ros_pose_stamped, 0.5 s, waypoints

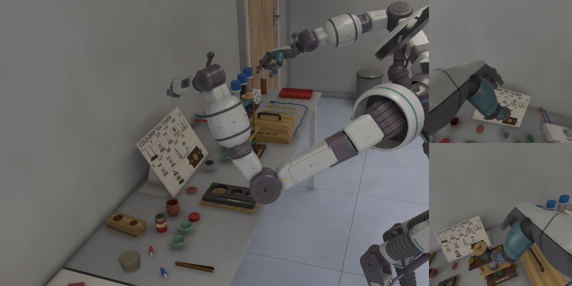R 815 -9 421, 7 74 -67, 100 -9 0, 44, tips 21 14 153, 22 103 155, 9 54 93. L 752 535 516, 54 -58 -62, -73 -68 0, 68, tips 22 -14 154, 34 -103 155, 9 -102 155. Base. Camera -614 1602 1189, 67 -58 -47, -68 -72 -8
right_pose: {position: {x: 0.8155, y: -0.0089, z: 0.4215}, orientation: {x: -0.676, y: -0.616, z: -0.297, w: 0.273}}
right_gripper: {position: 0.0442}
right_thumb: {thumb_x: 0.0214, thumb_y: 0.0137, thumb_z: 0.1532}
right_index: {index_x: 0.0216, index_y: 0.1026, index_z: 0.1547}
right_middle: {middle_x: 0.0085, middle_y: 0.0541, middle_z: 0.0929}
left_pose: {position: {x: 0.7522, y: 0.5349, z: 0.5161}, orientation: {x: 0.825, y: -0.358, z: 0.401, w: 0.175}}
left_gripper: {position: 0.0683}
left_thumb: {thumb_x: 0.0221, thumb_y: -0.0136, thumb_z: 0.1538}
left_index: {index_x: 0.0341, index_y: -0.1026, index_z: 0.1550}
left_middle: {middle_x: 0.0089, middle_y: -0.1021, middle_z: 0.1549}
base: {forward: 0.0000, left: 0.0000, turn_left: 0.000}

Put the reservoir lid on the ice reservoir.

right_pose: {position: {x: 0.8149, y: -0.0151, z: 0.4253}, orientation: {x: -0.676, y: -0.617, z: -0.296, w: 0.273}}
right_gripper: {position: 0.0440}
right_thumb: {thumb_x: 0.0213, thumb_y: 0.0141, thumb_z: 0.1532}
right_index: {index_x: 0.0216, index_y: 0.1030, index_z: 0.1547}
right_middle: {middle_x: 0.0085, middle_y: 0.0541, middle_z: 0.0930}
left_pose: {position: {x: 0.7522, y: 0.5364, z: 0.5156}, orientation: {x: 0.825, y: -0.358, z: 0.401, w: 0.175}}
left_gripper: {position: 0.0690}
left_thumb: {thumb_x: 0.0227, thumb_y: -0.0132, thumb_z: 0.1538}
left_index: {index_x: 0.0341, index_y: -0.1023, index_z: 0.1550}
left_middle: {middle_x: 0.0085, middle_y: -0.1018, middle_z: 0.1549}
base: {forward: 0.0000, left: 0.0001, turn_left: 0.000}
